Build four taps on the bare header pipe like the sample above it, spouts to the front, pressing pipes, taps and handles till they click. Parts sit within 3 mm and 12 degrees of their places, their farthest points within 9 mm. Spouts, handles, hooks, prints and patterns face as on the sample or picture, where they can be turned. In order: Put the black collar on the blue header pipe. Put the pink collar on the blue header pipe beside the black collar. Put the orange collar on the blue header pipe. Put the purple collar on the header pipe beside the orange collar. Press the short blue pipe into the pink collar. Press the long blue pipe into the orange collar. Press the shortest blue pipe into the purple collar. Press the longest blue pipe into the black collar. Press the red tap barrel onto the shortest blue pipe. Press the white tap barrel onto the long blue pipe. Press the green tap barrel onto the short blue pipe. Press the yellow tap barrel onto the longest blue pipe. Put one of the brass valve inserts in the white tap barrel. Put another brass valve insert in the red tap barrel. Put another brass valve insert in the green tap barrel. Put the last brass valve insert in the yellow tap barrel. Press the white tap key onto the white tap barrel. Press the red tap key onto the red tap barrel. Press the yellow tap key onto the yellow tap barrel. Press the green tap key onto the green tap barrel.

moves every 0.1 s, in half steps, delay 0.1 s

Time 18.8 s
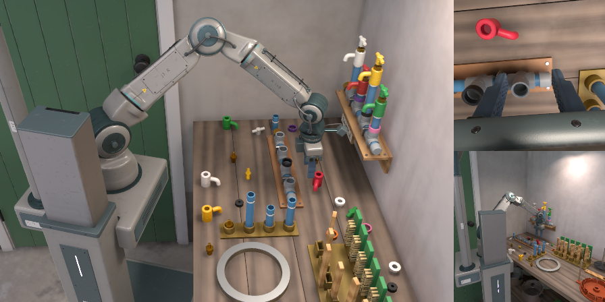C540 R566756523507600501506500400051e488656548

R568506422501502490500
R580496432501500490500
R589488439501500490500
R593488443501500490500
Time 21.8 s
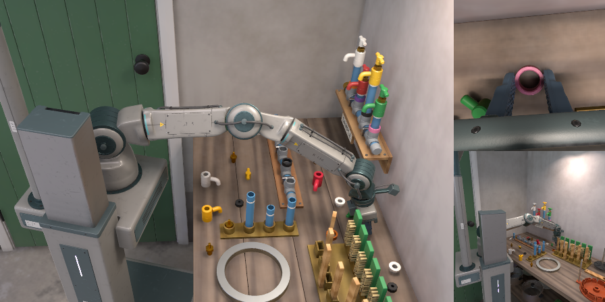C540 R606784495526597501505500400032e511700517

R500500500500500500490
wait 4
R498486500e500492508
R498468500e495478512
R492442504e491452520
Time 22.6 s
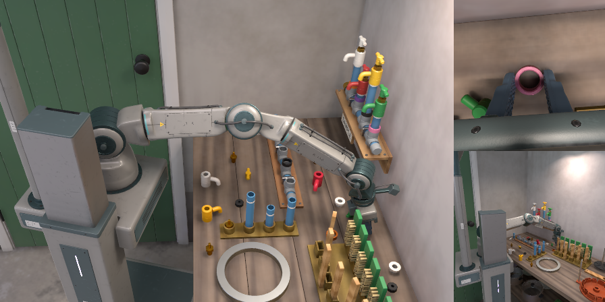C540 R606784495526597501505500400032e511699517

R482424507
R463420516
R443434525
R422462534
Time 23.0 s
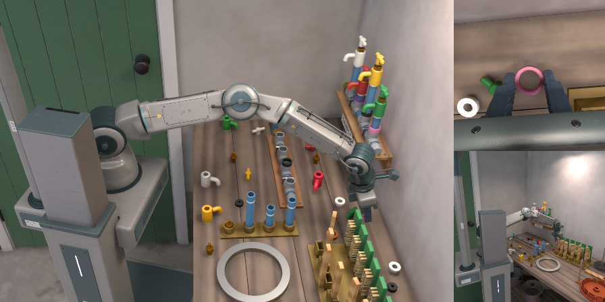C540 R601768497526597502505500400032e506679526

R408486539
R404502543
R405506547e451434547
R411506553e451444547
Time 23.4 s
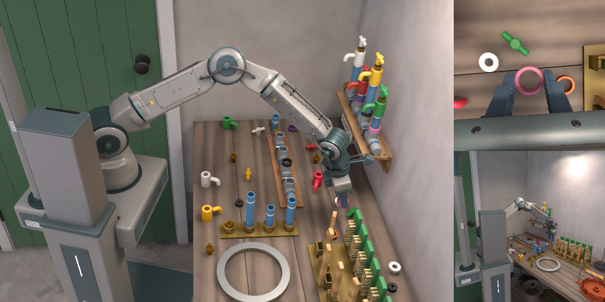C540 R582765506526596502505500400032e496661537

R415500561
R422492568
R426488572
R430490570
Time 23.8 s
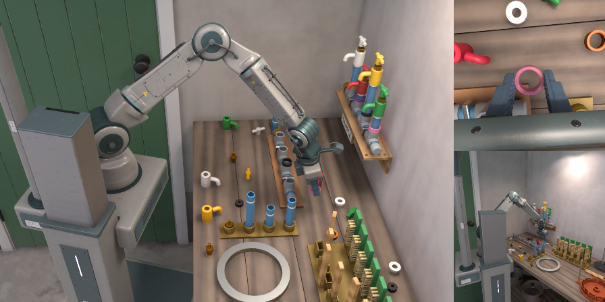C540 R564764520526597501505500400032e485650546

R435494561
R450500541
R469506526
R487506511
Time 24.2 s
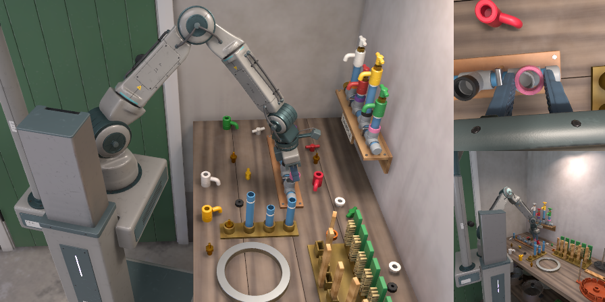C540 R552763531526597501505500400032e478645550

R496504504
hold
R500500500
hold
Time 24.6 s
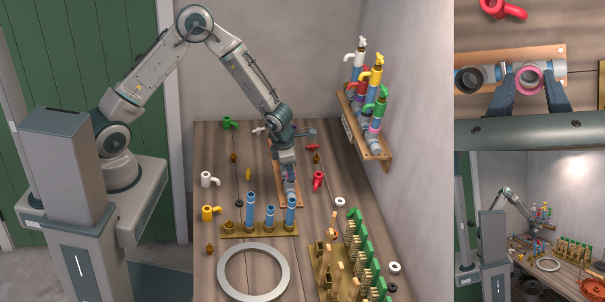C540 R551764532526597501505500400032e477644550

R502508500
R502518500
R500520500
R500516500
R500512500
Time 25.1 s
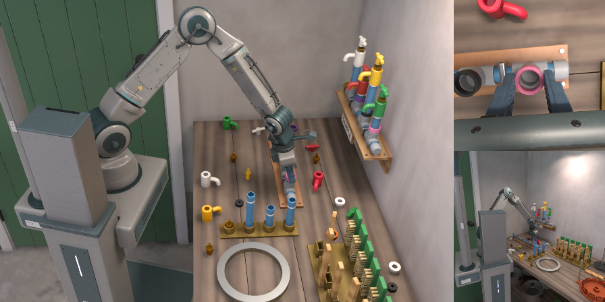C540 R551767532525597501505500400032e479646550

R502510500
hold
hold
R498502500500500500514
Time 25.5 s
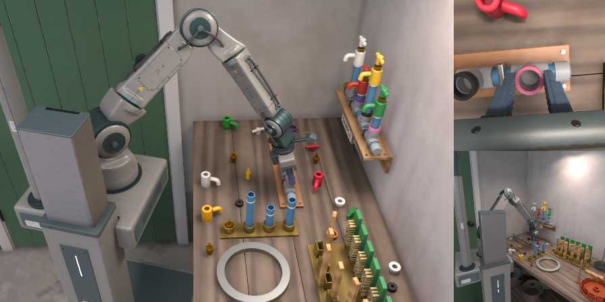C540 R551769532526597501505500400032e480647550

hold
hold
hold
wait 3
R500500500e503490476
